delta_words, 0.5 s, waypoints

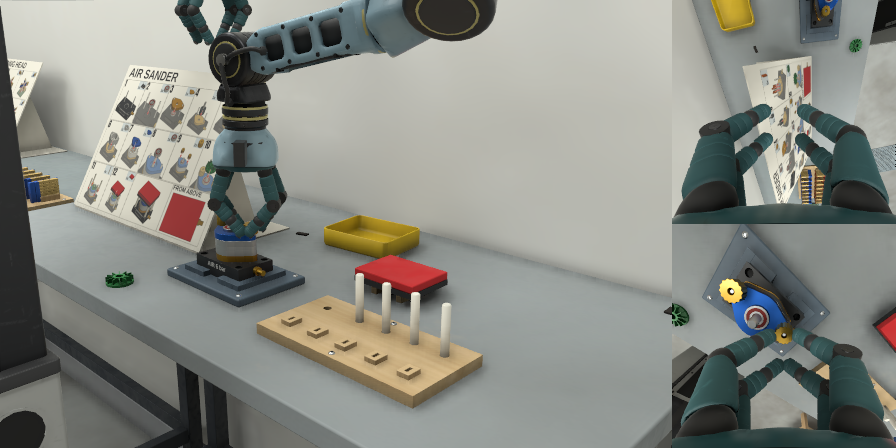R -121 285 926, -2 100 -1, 100 2 -5, 14, tips 18 -15 130, 19 16 131, -19 6 128, -19 -7 128. L -194 45 1183, 0 100 0, -78 0 -63, 26, tips 19 21 131, 19 -21 131, -19 -21 131, -19 21 131. Base. Camera 1258, 0 29 96, 100 1 0

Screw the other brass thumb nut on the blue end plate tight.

R right 7 ccw 20 open 7t500495500i500504500m500504500r500496500 L right 0 tipaway 0 close 1t500499500i500500500m500500500r500498500 B500500500
